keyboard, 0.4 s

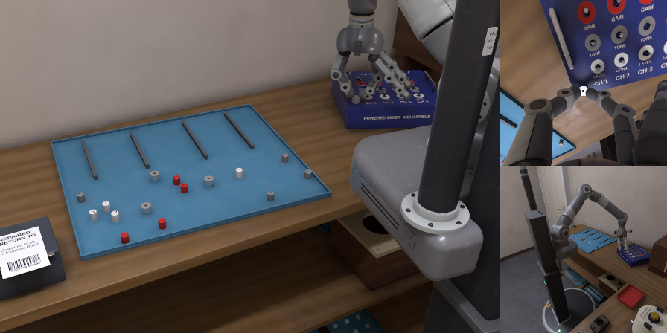R 276 645 1347, 5 100 -1, 97 -5 -25, 8, tips 0 -17 176, 30 125 156, 0 14 177, -30 124 158. Base. Camera 1549, 0 55 84, 100 0 0

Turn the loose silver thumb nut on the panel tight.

> r6 e27 middle 0 1 1
